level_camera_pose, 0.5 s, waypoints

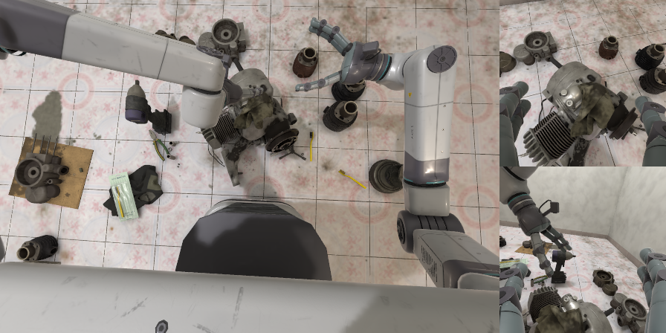R 137 436 316, -97 7 23, 21 -23 95, 126, tips 0 -75 146, 12 74 147, -12 74 147. L -51 526 300, 24 75 62, 94 -1 -35, 125, tips 0 72 146, 12 -71 147, -12 -70 147. Camera 1054, -3 100 9, 100 3 0
R534609329403507523521477595126t500500500i500500500m500500500 L487631325524575562594499465125t500500500i500500500m500500500

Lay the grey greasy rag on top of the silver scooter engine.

done
